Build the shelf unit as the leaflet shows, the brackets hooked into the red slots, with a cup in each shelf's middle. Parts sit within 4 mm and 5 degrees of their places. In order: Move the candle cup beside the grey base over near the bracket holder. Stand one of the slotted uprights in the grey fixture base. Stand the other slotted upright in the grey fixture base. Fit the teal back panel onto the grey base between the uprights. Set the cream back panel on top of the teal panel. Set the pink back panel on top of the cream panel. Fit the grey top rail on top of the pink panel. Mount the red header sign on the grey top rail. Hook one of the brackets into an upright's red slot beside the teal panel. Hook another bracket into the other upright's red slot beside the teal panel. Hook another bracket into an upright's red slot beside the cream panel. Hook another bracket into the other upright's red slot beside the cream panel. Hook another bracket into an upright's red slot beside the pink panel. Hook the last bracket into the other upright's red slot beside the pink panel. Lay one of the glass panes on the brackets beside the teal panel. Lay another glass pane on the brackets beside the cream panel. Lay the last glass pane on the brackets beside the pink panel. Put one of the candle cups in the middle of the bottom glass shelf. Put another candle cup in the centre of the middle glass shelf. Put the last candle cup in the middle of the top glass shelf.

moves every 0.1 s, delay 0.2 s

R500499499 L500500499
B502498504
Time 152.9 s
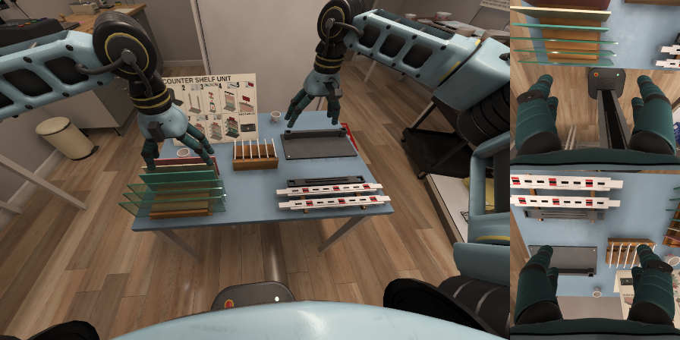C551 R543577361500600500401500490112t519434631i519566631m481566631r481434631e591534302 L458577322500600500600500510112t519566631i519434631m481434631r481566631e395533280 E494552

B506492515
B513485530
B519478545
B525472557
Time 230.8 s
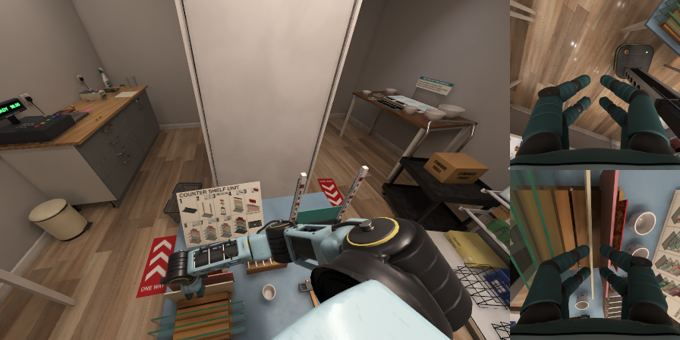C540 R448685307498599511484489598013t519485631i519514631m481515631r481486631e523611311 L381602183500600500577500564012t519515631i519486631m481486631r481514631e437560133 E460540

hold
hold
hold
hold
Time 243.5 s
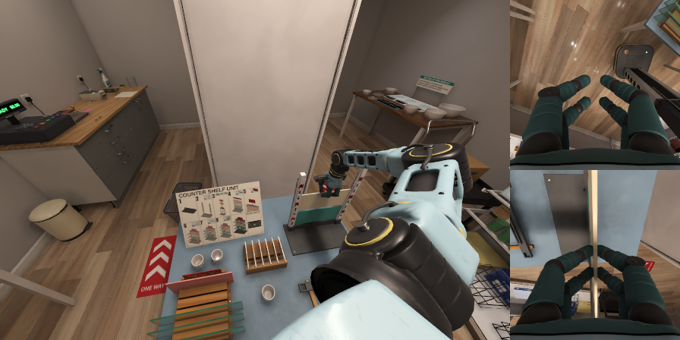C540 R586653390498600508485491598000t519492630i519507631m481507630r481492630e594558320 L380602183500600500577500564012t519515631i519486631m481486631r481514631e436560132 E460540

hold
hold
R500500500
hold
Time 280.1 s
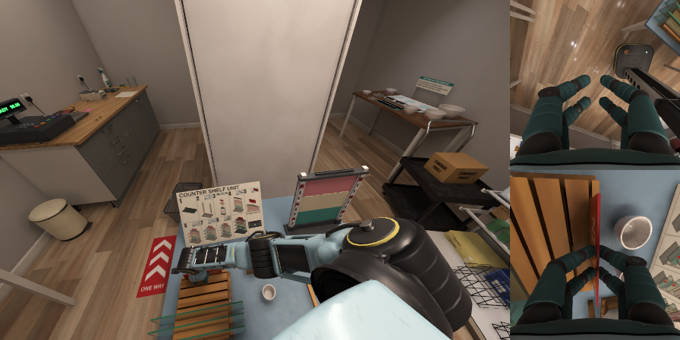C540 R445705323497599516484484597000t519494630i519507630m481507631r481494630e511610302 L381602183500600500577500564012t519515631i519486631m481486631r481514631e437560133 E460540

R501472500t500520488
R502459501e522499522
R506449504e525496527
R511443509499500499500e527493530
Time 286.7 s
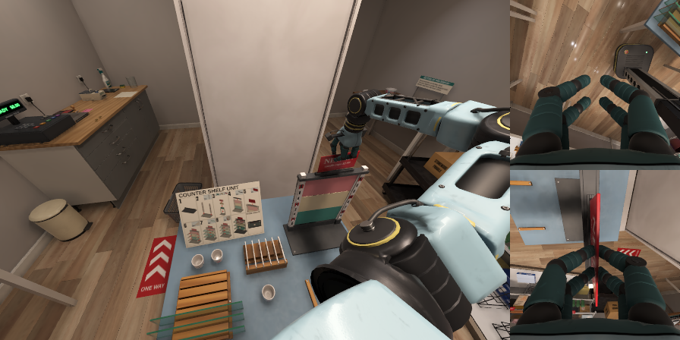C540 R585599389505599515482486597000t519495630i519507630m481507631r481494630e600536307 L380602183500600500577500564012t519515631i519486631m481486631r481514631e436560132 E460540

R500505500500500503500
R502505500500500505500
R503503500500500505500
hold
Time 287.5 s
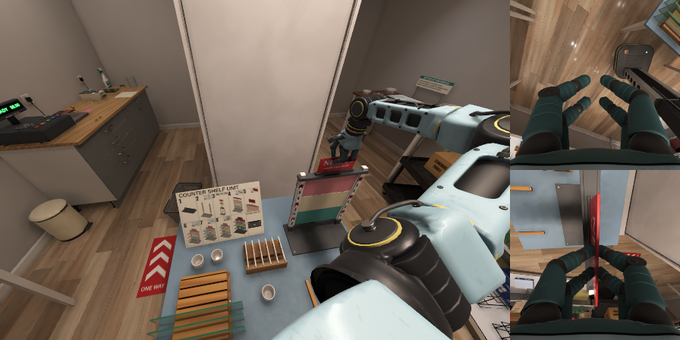C540 R585602390500599514482486597000t519495630i519507630m481507631r481494630e600537307 L380602183500600500577500564012t519515631i519486631m481486631r481514631e435560132 E460540

R500503502495501499500
R499505503494501499500
R499505503494501499500
R499504502
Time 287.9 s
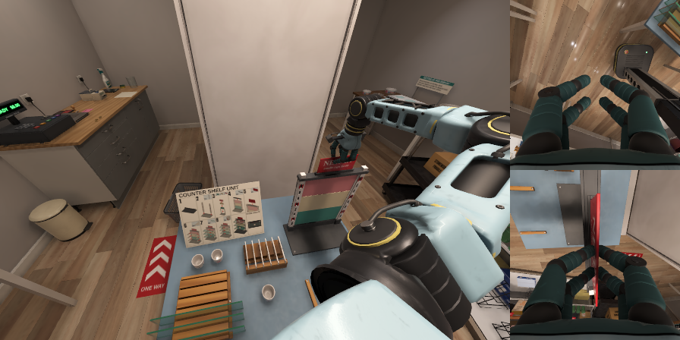C540 R586603390501599512483489598000t519495630i519507630m481507631r481494630e600538309 L380602183500600500577500564012t519515631i519486631m481486631r481514631e436560132 E460540

hold
hold
hold
hold
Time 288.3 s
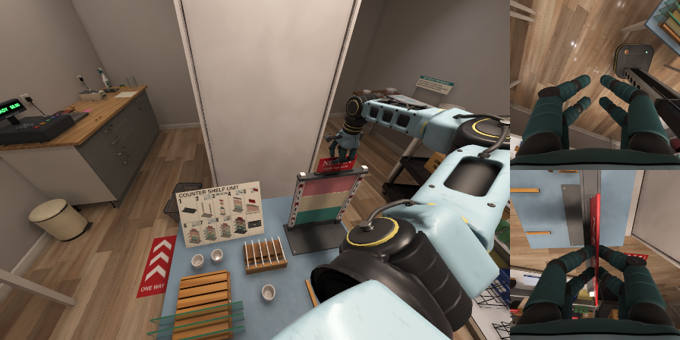C540 R585604391501600507483493598000t519495630i519507630m481507631r481494630e598540312 L380602183500600500577500564012t519515631i519486631m481486631r481514631e436560132 E460540

hold
R500501500499500500500t500510495i500483491m500482490r500517491
Rt500499500i500499500m500501500r500500501
Rt500498500i500502500m500502500r500498500
Rt500496500i500504500m500504500r500496500
R500502500t500494500i500506500m500505500r500494499
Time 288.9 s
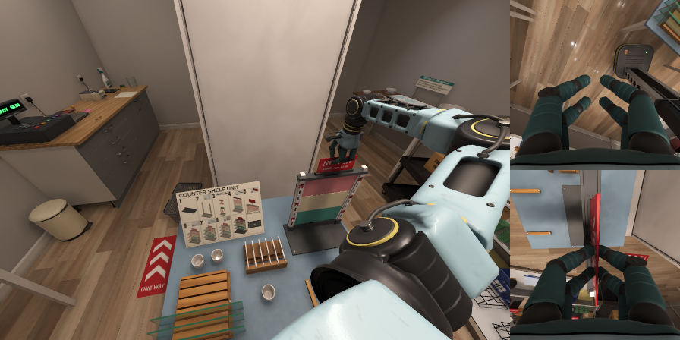C540 R586604391501600507483494598000t519493630i519508630m481507631r481493631e598541312 L380602183500600500577500564012t519515631i519486631m481486631r481514631e436560132 E460540

Rt500493500i500507500m500506500r500493500
Rt500496500i500503500m500504500r500496500
Rm500502500
R500495499
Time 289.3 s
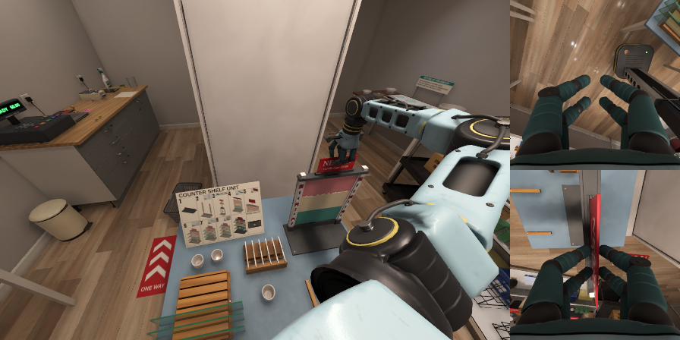C540 R585604391501600506483494598009t519488630i519513631m481513631r481488631e598541312 L380602183500600500577500564012t519515631i519486631m481486631r481514631e436560132 E460540

R500488499
R500479499
R500470499
R502465493501500499500
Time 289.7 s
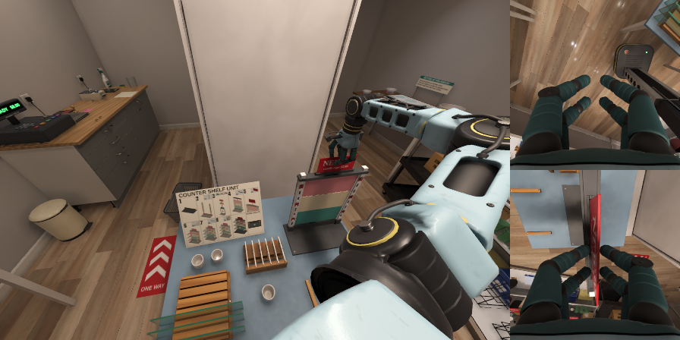C540 R585603391501600506483494598012t519486630i519514631m481514631r481486631e598541312 L380602183500600500577500564012t519515631i519486631m481486631r481514631e436560132 E460540

R507464482501501498500t500500501i500500501
R515471469502501498500
R525482458
R532494450500501500500
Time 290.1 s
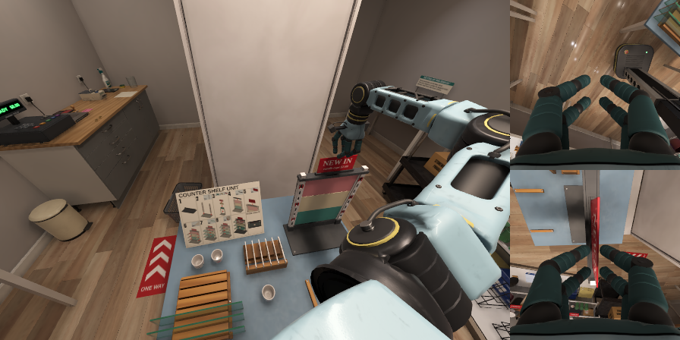C540 R586593389502600507483493598012t519486631i519514631m481514631r481486631e599538309 L380602183500600500577500564012t519515631i519486631m481486631r481514631e436560132 E460540

R536504447499500501500
R533510450498500501500
R527513458498499502500
R518512470
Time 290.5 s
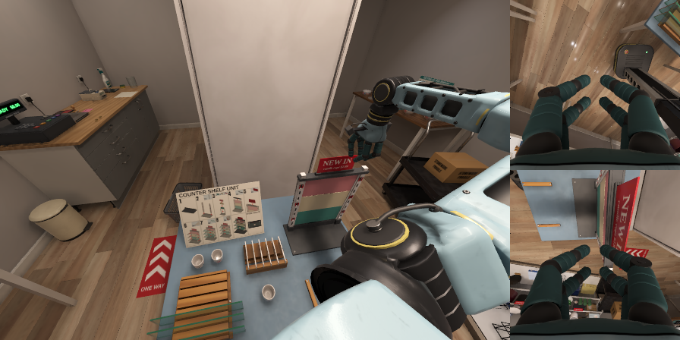C540 R595589375503600509484492598012t519486631i519514631m481514631r481486631e603530294 L380602183500600500577500564012t519515631i519486631m481486631r481514631e436560133 E460540

R510508483498499501500
hold
hold
hold
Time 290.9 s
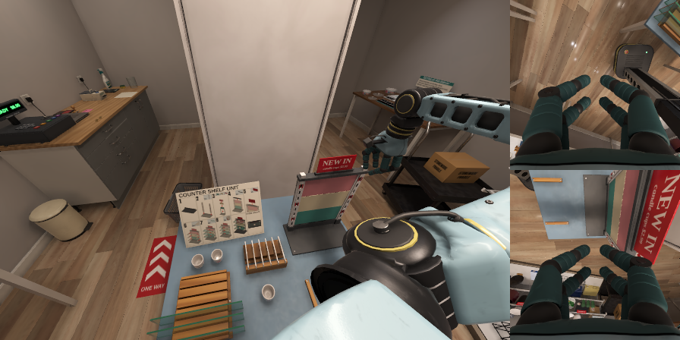C540 R602592364501600508483492598012t519486631i519514631m481514631r481486631e605529284 L380602183500600500577500564012t519515631i519486631m481486631r481514631e435560133 E460540

hold
B500500499
B499498492
B498496479
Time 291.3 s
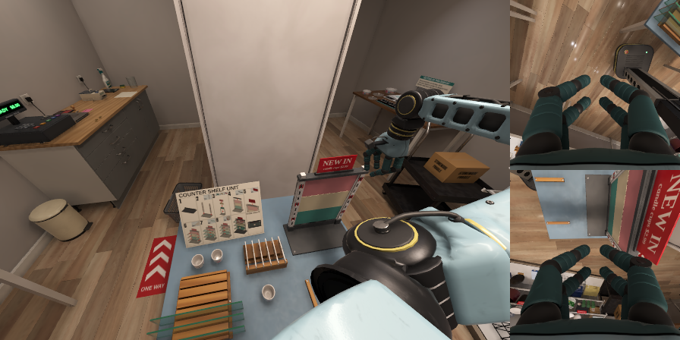C540 R603593363501600507483494598012t519486631i519514631m481514631r481486631e605529283 L380602183500600500577500564012t519515631i519486631m481486631r481514631e436560132 E460540

B496494463
B495492449
B493490438
B493488431
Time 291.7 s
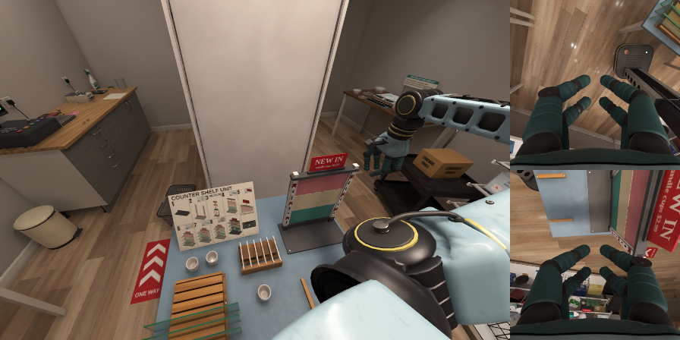C540 R603592363502600507483494598012t519486631i519514631m481514631r481486631e606529284 L380602183500600500577500564012t519515631i519486631m481486631r481514631e436560133 E460540

R501500500 B492488427
B493488427
B493489431
B494490439
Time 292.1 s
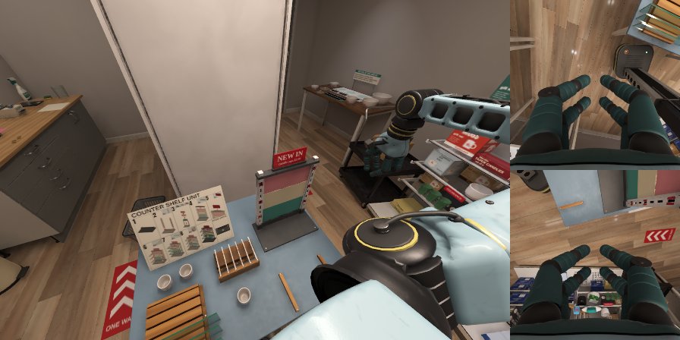C540 R603593363501600507483494598012t519486631i519514631m481514631r481486631e605529283 L380602183500600500577500564012t519515631i519486631m481486631r481514631e435560132 E460540

B495492449
B496494463
B498496478
hold
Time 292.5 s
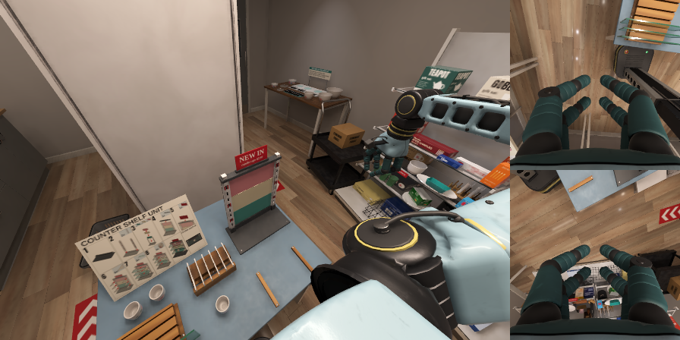C540 R602593363501600507483494598012t519486631i519514631m481514631r481486631e605529283 L380602183500600500577500564012t519515631i519486631m481486631r481514631e435560132 E460540

hold
hold
hold
hold
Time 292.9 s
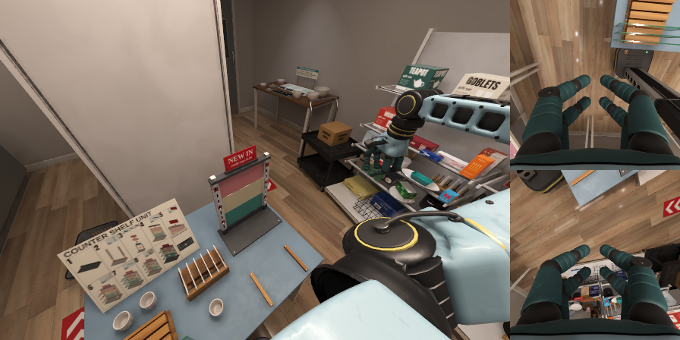C540 R602593363501600507483494598012t519486631i519514631m481514631r481486631e605529283 L380602183500600500577500564012t519515631i519486631m481486631r481514631e435560132 E460540

hold
hold
R500502500 L500502500
R499505500e500506500 L499506500e500506500
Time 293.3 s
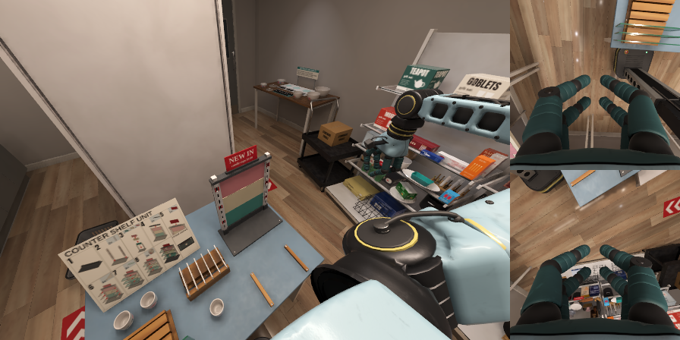C540 R603593363501600507483494598012t519486631i519514631m481514631r481486631e605529283 L380602183500600500577500564012t519515631i519486631m481486631r481514631e436560133 E460540

R499511500e500512500 L499512500e500512500
R499517500e500519500 L499518500e500519500
R500523500e500523500 L500523500e500523500
R500529500e500526500 L500529500e501525500
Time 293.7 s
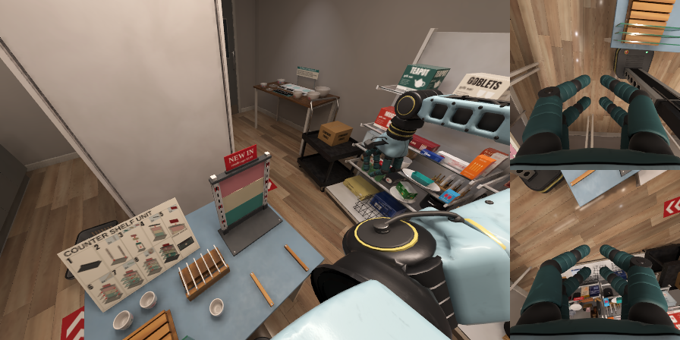C540 R603593363501600507483494598012t519486631i519514631m481514631r481486631e605529284 L380602183500600500577500564012t519515631i519486631m481486631r481514631e436560132 E460540

R500532500e500528500 L500532500e501527500
R500532500e500529500 L500532500e501528500
R499531500e500529500 L500531499e501529500
R499529499e500529500 L500530499e501529500
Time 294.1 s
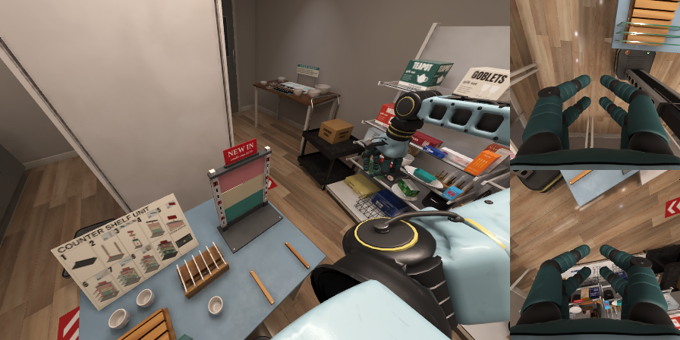C540 R603594363501600507483494598012t519486631i519514631m481514631r481486631e605529284 L380603183500600500577500564012t519515631i519486631m481486631r481514631e436560132 E460540

R499529499e500529500 L499529500e500529500
R500528500e500529500 L499529500e500529500
R500529500e500529500 L499529500e500529500
R500527500e500529500 L500527500e500529500
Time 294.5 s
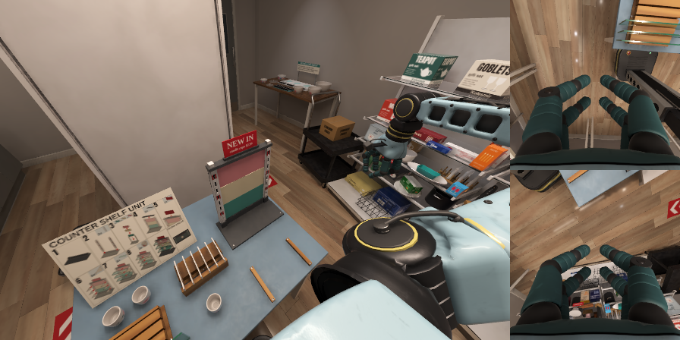C540 R602594363501600507483494598012t519486631i519514631m481514631r481486631e605529284 L380604183500600500577500564012t519515631i519486631m481486631r481514631e436560132 E460540

R500527500e500529500 L500527500e500529500
R500527500e500529500 L500528500e500529500
R500529500e500529500 L500529500e500529500
R499529500e500529500 L500529500e500529500
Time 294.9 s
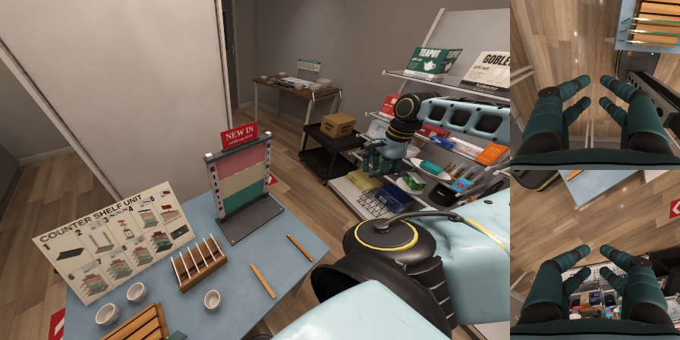C540 R603594363501600507483494598012t519486631i519514631m481514631r481486631e605529284 L380603183500600500577500564012t519515631i519486631m481486631r481514631e436560132 E460540

R499528500e500529500 L500529500e500529500
R500529500e500529500 L499529500e500529500
R500529500e500529500 L499530500e500529500
R500529499e500529500 L499529500e500529500
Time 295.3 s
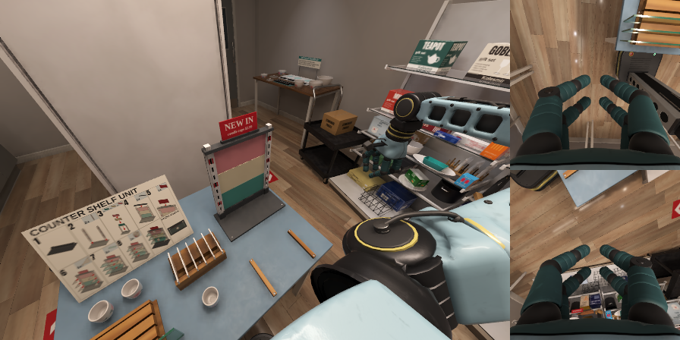C540 R602594363501600507483494598012t519486631i519514631m481514631r481486631e605529284 L380603183500600500577500564012t519515631i519486631m481486631r481514631e436560132 E460540

R500529499e500529500 L500529500e500529500
R500528500e500529500 L500528500e500529500
R500527500e500528500 L500528499e500529500
R499525500e500527500 L500525499e500528500
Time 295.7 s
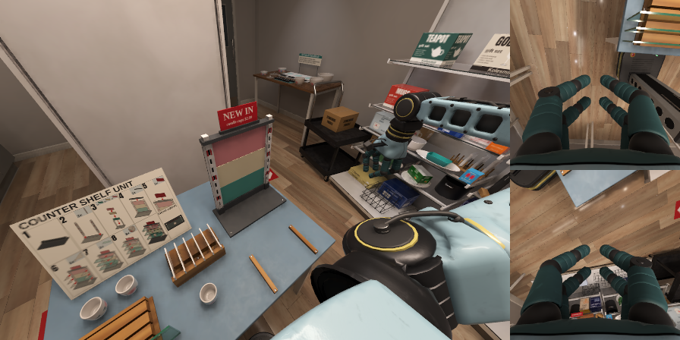C540 R603594363501600507483494598012t519486631i519514631m481514631r481486631e605529284 L380604183500600500577500564012t519515631i519486631m481486631r481514631e436560132 E460540

R499521500e500526499 L500522500e499527500
R499516500e500521499 L500516500e499522500
R500510500e500513500 L500510500e499514499
hold
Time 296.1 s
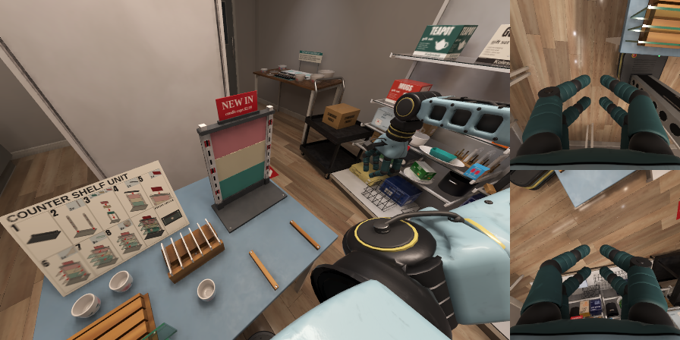C540 R602594363501600507483494598012t519486631i519514631m481514631r481486631e605529284 L380603183500600500577500564012t519515631i519486631m481486631r481514631e436560132 E460540

hold
hold
hold
R499501500
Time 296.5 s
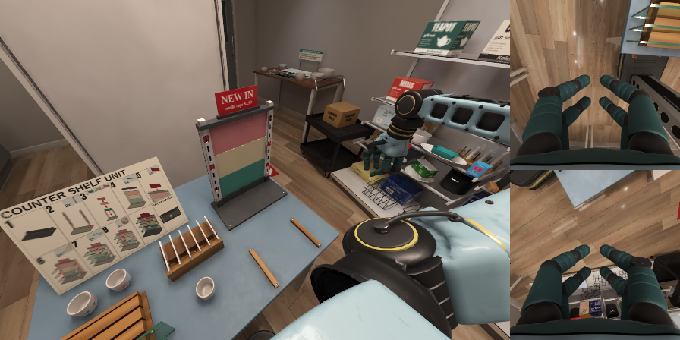C540 R603593363501600507483494598012t519486631i519514631m481514631r481486631e605529283 L380602183500600500577500564012t519515631i519486631m481486631r481514631e436560132 E460540

R495505502499499501500
R488512505498496502500
R477522509497493503500e503515516
R465531512496490505500e503522524
R453539515495487506500e502529531
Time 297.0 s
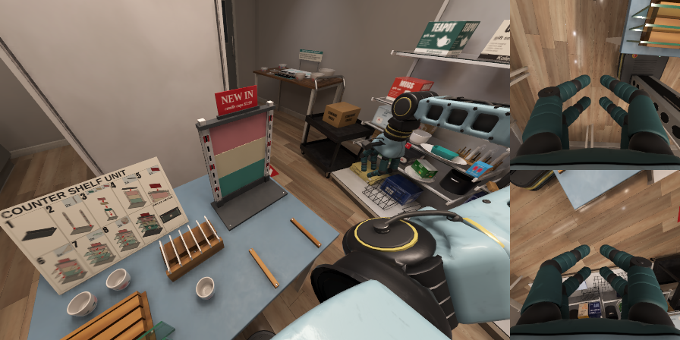C540 R600595364500600505481495598012t519486631i519514631m481514631r481486631e605529285 L380602183500600500577500564012t519515631i519486631m481486631r481514631e436560133 E460540

R439545516494484507500e499534538
R425548516494480508500e494539546
R410549515494476508500e486541553
R396547511495472508500e477543558
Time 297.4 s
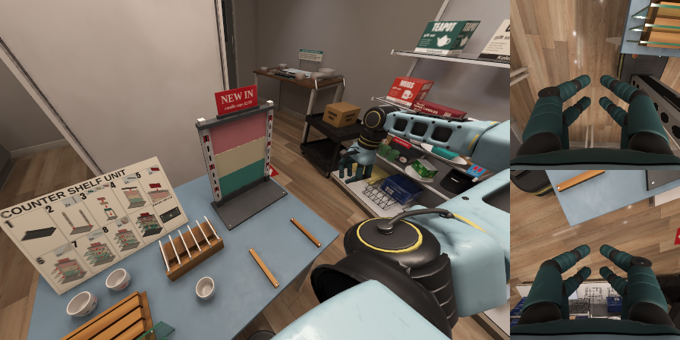C540 R584608369493600499466499594012t519486631i519514631m481514631r481486631e606538294 L380602183500600500577500564012t519515631i519486631m481486631r481514631e435560132 E460540

R383543505496469508500e467542560
R372535497498466507500
R365527488500464506500
R361518478502461506500e433531557
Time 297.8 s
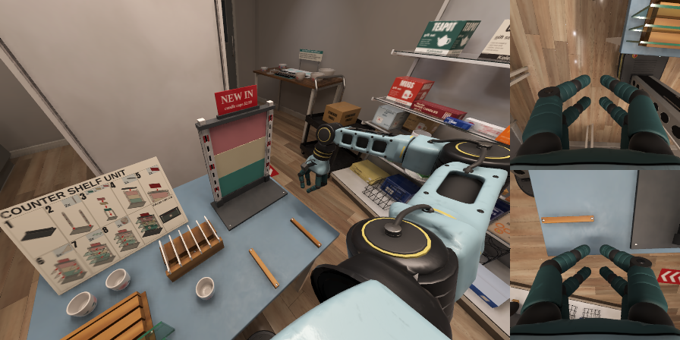C540 R550623372486598489439500579012t519486631i519514631m481514631r481486631e600552313 L380602183500600500577500564012t519515631i519486631m481486631r481514631e436560132 E460540

R360510467504460505500e424521551
R364501457508459504500e415513544
R371493448511459503500e410504535
R380487440513459503500e410499524
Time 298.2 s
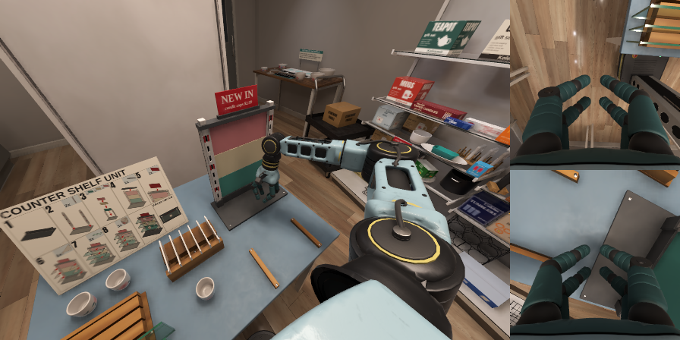C540 R505630365487598484411495545012t519486631i519514631m481514631r481486631e580563332 L380602183500600500577500564012t519515631i519486631m481486631r481514631e436560132 E460540

R391484434515460503500e410493514
R404482430516462502500e411488504
R417482429516464502500e417482496
R431483431517467502500e424479489
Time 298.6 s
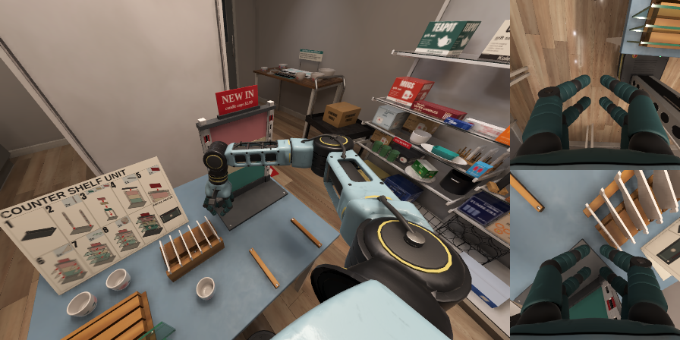C540 R466626347491599494400491499012t519486631i519514631m481514631r481486631e550564342 L381602183500600500577500564012t519515631i519486631m481486631r481514631e436560132 E460540

R444486436516470502500e434481484
R455487442515474502500e443483481 L501499500
R465490450513478502500e452485480
R474492458511482502500e463487482
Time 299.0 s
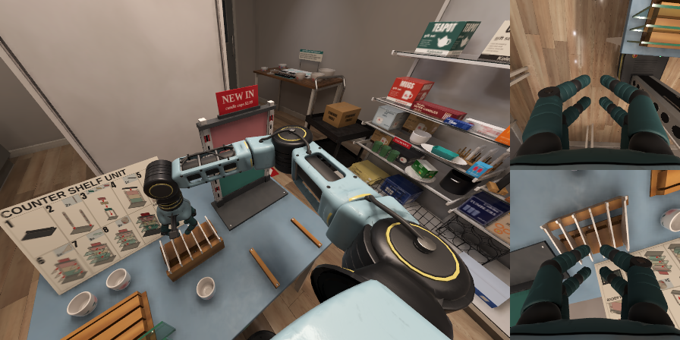C540 R442621325490599509408494462012t519486631i519514631m481514631r481486631e524558340 L381602183500600500577500564012t519515631i519486631m481486631r481514631e437560132 E460540

R482495468509486501500e471490484
R489496478506490501500e482492489
R495498488
hold
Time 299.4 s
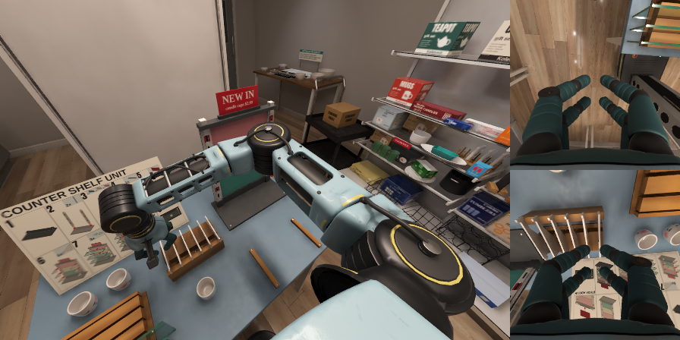C540 R433619312486597519418499443012t519486631i519514631m481514631r481486631e511553334 L381602183500600500577500564012t519515631i519486631m481486631r481514631e437560132 E460540

R501499498
hold
hold
hold
hold
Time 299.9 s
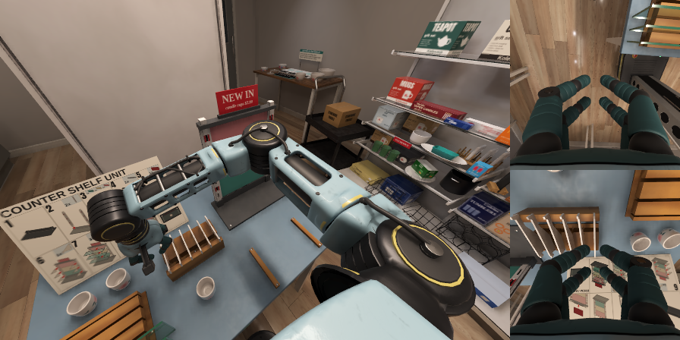C540 R432618310485597520420500441012t519486631i519514631m481514631r481486631e508551333 L381602183500600500577500564012t519515631i519486631m481486631r481514631e436560132 E460540

R502500500
R503500501
hold
R502499500
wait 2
